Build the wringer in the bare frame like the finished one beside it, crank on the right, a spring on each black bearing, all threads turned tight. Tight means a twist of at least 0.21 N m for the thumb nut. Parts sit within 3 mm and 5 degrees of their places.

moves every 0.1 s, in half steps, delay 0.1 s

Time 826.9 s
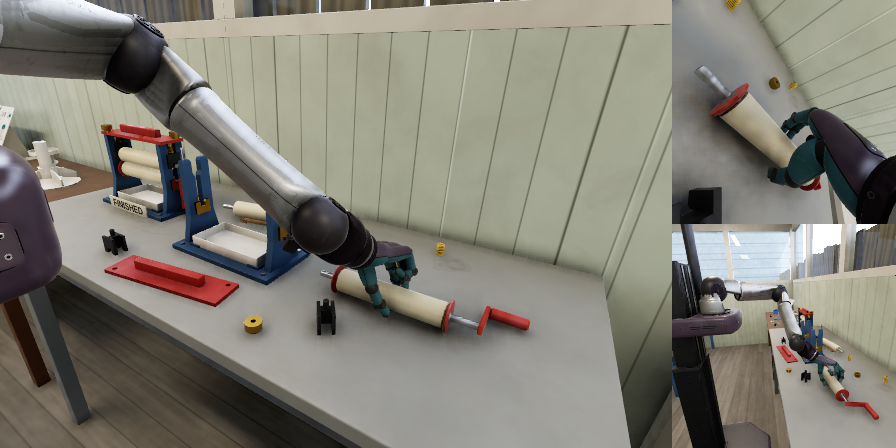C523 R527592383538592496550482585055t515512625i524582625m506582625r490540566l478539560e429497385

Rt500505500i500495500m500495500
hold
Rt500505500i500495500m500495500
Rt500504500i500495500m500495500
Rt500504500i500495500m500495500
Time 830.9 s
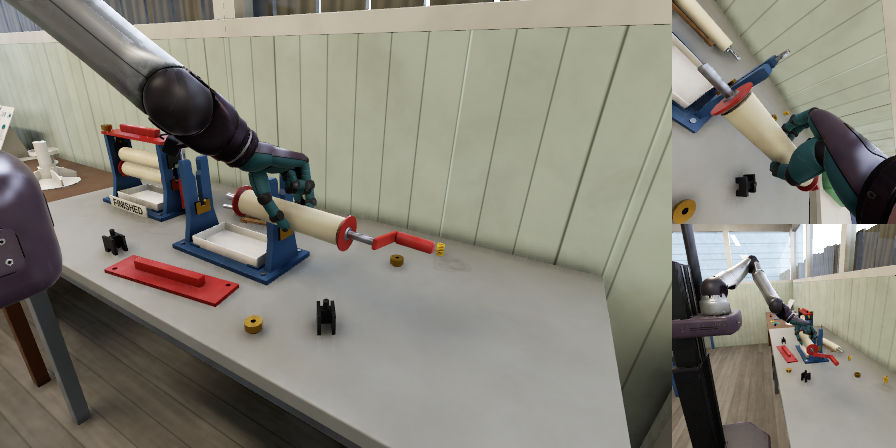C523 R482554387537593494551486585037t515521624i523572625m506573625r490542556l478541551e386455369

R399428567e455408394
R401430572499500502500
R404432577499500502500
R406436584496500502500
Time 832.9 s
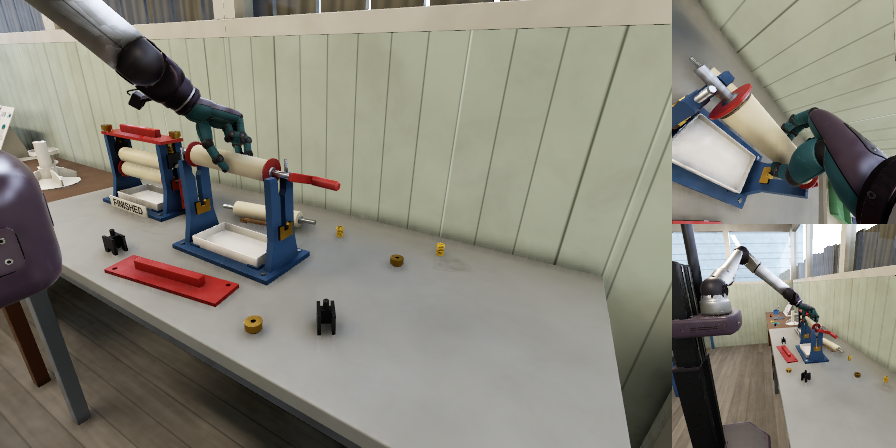C523 R447546434535593489550491586037t514521624i524572625m507574625r490542556l478541551e379443357

hold
R501496498500502497500t503530491
R501496498498506496500
R498498499498506493500
R498504499498506493500
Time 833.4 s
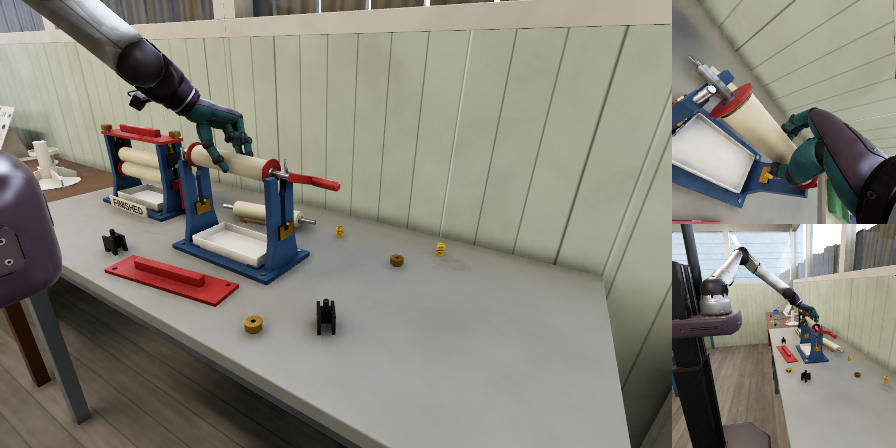C523 R447546434536593488552491585037t514521624i524572625m507574625r490543556l478541551e379443358

R498514499497504495500
R500526500
R501542498498502499500
R501556496
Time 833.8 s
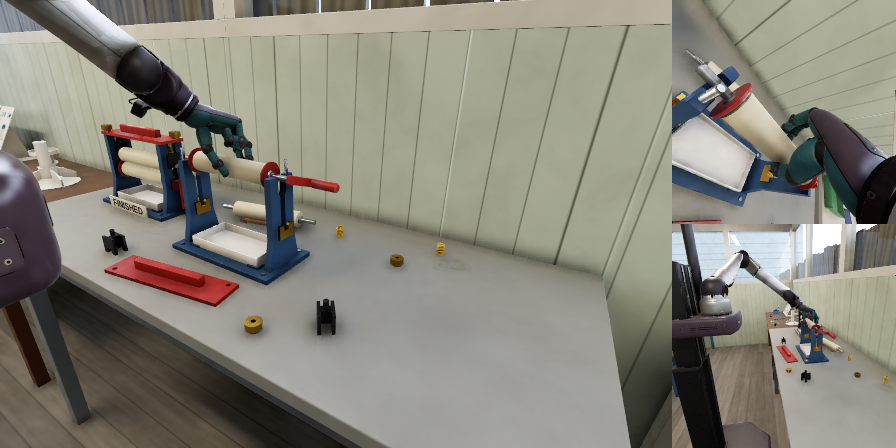C523 R447549434538591485553491584037t514521624i524572625m507574625r490542556l478541551e377447359

R500568497
R500574497
R500572497
R501566496
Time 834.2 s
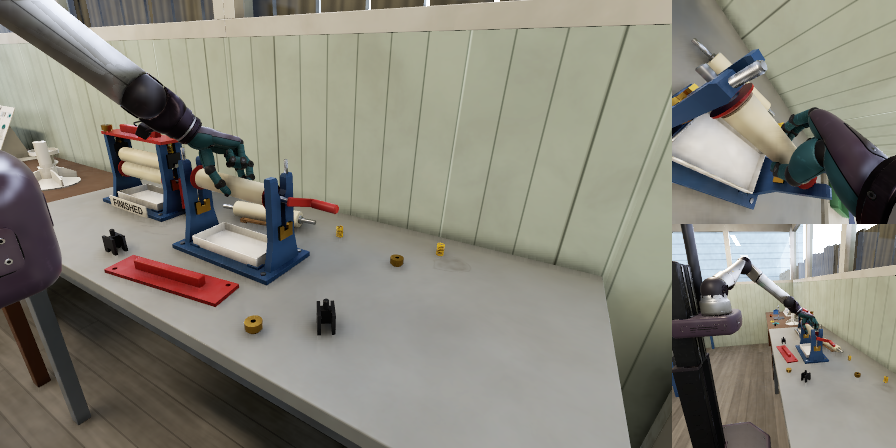C523 R447561434538591485554491584037t514521624i524572625m507574625r490543556l478541551e375456362

R500556497
R500548497t504530491
R500540497
R501534498
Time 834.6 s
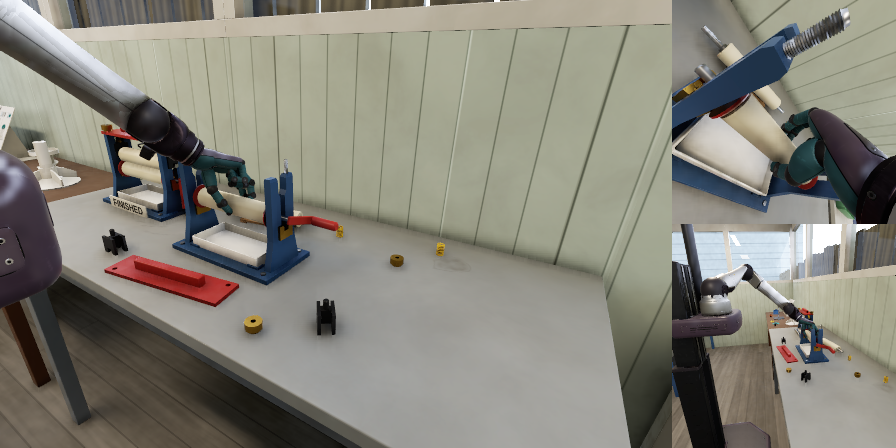C523 R447570434538591485554491584037t515521624i524572625m507574625r490542556l478541551e373465365

R500522497
hold
hold
hold
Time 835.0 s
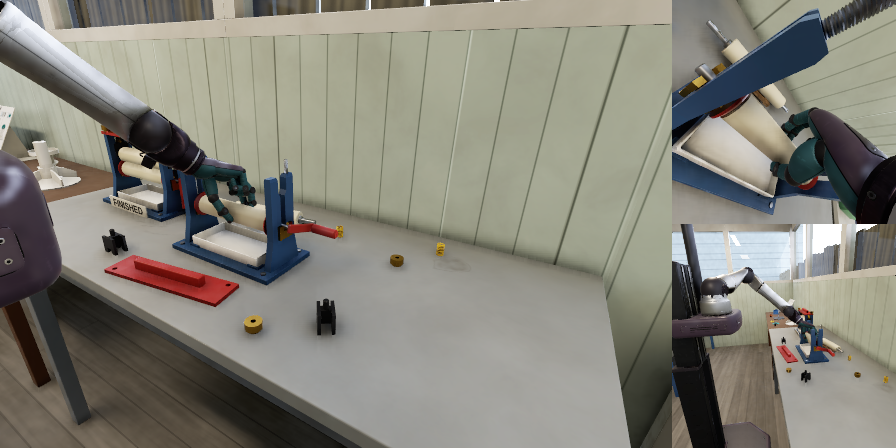C523 R447574434538591485554491584037t515521624i524572625m507574625r490542556l478541551e372469366

R503500497t503523494i498489497m499488496
Rt501508499i499496500m500496499
Rt500499500i500501500m500501500
Rt500497500i501503500m500503500
Rt500496500i500505500m500505500
R500498497t501489500i500511500m500511500r500500503l500500503
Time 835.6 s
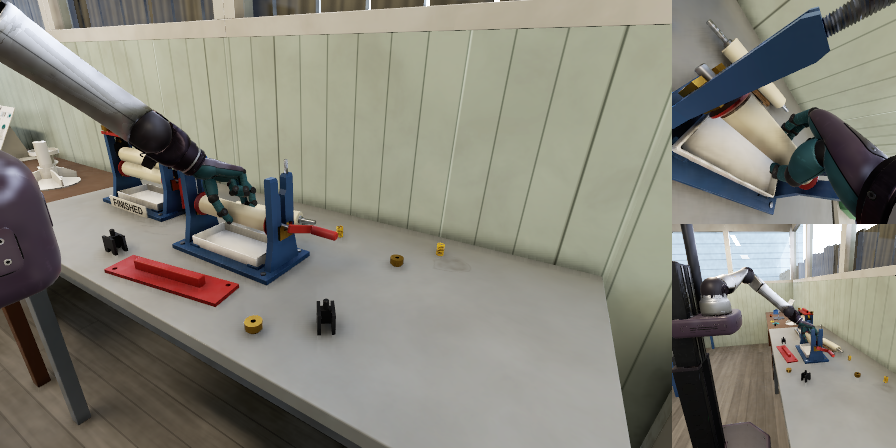C523 R447574434538591485554491584043t514518624i524575625m507576625r490542556l478541551e373470366

Rt501492500i500508500m500507500r500499504l500499503
Rm500503500r500498507l501498506
Rl500499503
Rt500501500r500500503l500500503
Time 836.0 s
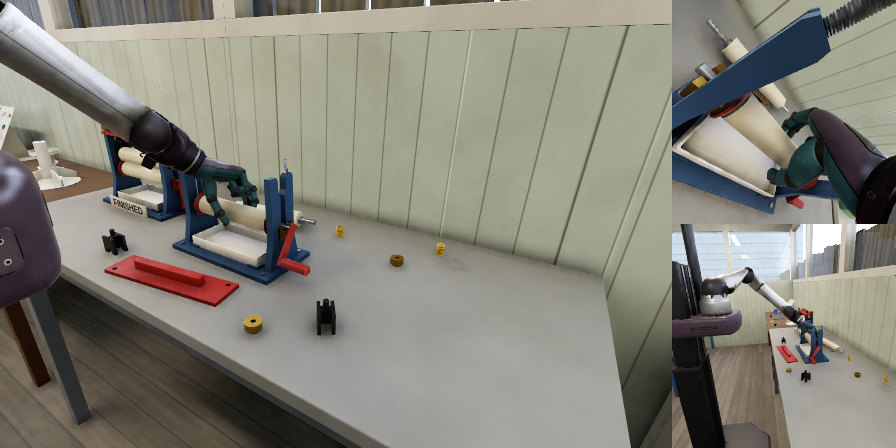C523 R447574434538591485554491584059t515510624i524583625m507584625r490541562l478540556e372470366

Rr500500502l500500502
Rr500500502
hold
Rr500500501l501500501
